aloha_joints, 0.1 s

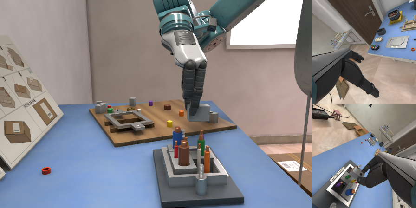R joints 34 39 -36 108 66 -74 -25, 431 -153 135, -1 0 -100, 40 92 -1, 6, tips 15 32 124, 16 60 125, 6 45 62. L joints 50 104 -58 124 57 -57 68, 373 500 248, 0 0 -100, -86 -50 0, 96, tips 15 12 123, 21 -106 124, 4 -106 125. Torso joints 423. Base. Camera 756 279 267, -49 -84 -23, -86 51 -2
[0.867, 1.813, -1.008, 2.168, 1.000, -0.997, 1.180, 1.00, 0.015, 0.012, 0.123, 0.021, -0.106, 0.124, 0.004, -0.106, 0.125, 0.593, 0.675, -0.628, 1.881, 1.154, -1.296, -0.438, 0.06, 0.015, 0.032, 0.124, 0.016, 0.060, 0.125, 0.006, 0.045, 0.062, 0.423, 0.000, 0.000, 0.000]

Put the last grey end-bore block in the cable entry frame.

[0.868, 1.815, -1.008, 2.171, 1.000, -0.997, 1.182, 1.00, 0.015, 0.012, 0.123, 0.021, -0.106, 0.124, 0.004, -0.106, 0.125, 0.605, 0.597, -0.670, 1.844, 1.062, -1.266, -0.372, 0.00, 0.016, 0.046, 0.119, 0.018, 0.046, 0.121, 0.006, 0.045, 0.062, 0.423, 0.000, 0.000, 0.000]
